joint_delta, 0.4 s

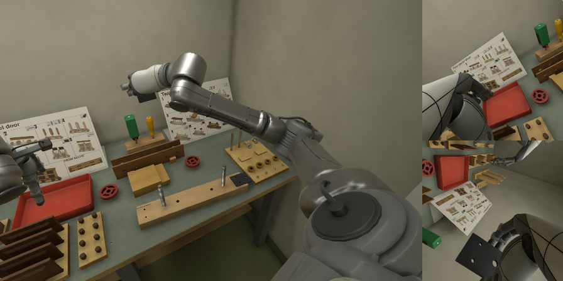R joints 43 56 -26 114 39 -51 -46, 768 -284 1244, 91 -25 -33, 24 97 -7, 55, tips 13 15 134, 26 86 135, 7 86 135, -11 46 60. L joints 69 42 -62 113 44 -91 80, 671 72 1105, 0 0 -100, -100 0 0, 104, tips 9 10 133, 25 -112 135, 7 -113 135, -11 -113 131. Torso joints 811. Base. Head -39 38. Camera 124 -55 1522, 61 -49 -62, -63 -78 0

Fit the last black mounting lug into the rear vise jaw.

R575484400511571480380485t501519498i499491499m500492499r500499501 L500500500501500500500500 B500500500 E500500
